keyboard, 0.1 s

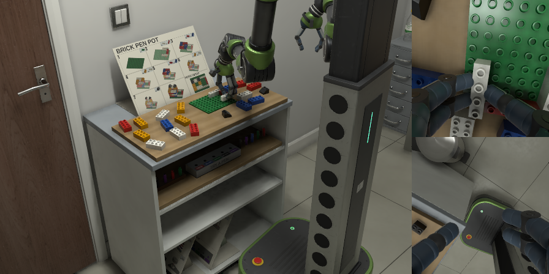R 419 726 1936, 0 100 0, 98 0 -20, 46, tips 0 -32 145, 12 31 147, -12 31 147. L 59 872 1805, 9 99 -9, -67 13 73, 9, tips 0 12 144, 12 -14 146, -12 -15 146. Base. Camera 930, -2 51 86, 100 3 0

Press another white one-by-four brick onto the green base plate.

L> f2 w1 x9
